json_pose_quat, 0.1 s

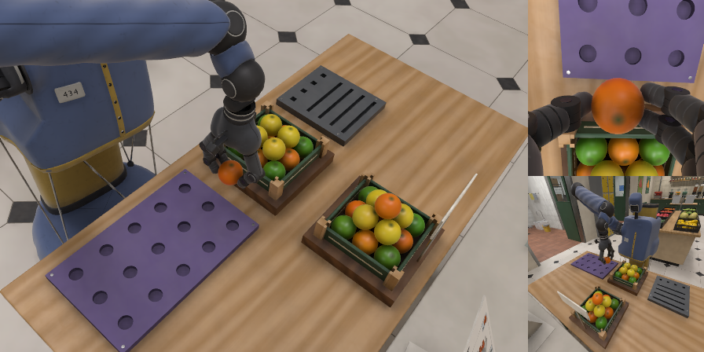R 616 85 126, -6 -1 -100, -99 -13 6, 45, tips 0 -34 176, 15 34 177, -15 33 178. Base. Camera 1122 -370 945, -43 47 -77, 67 74 8
{"arm": {"position": [0.616, 0.085, 0.126], "rotation": [0.024, 0.752, -0.659, -0.016], "gripper": 0.045, "thumb": [0.000, -0.034, 0.176], "index": [0.015, 0.034, 0.177], "middle": [-0.015, 0.033, 0.178]}, "base": [0.000, 0.000, 0.000]}

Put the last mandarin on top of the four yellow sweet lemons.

{"arm": {"position": [0.600, 0.147, 0.140], "rotation": [0.026, 0.751, -0.660, -0.023], "gripper": 0.030, "thumb": [0.000, -0.021, 0.173], "index": [0.015, 0.024, 0.175], "middle": [-0.015, 0.021, 0.175]}}
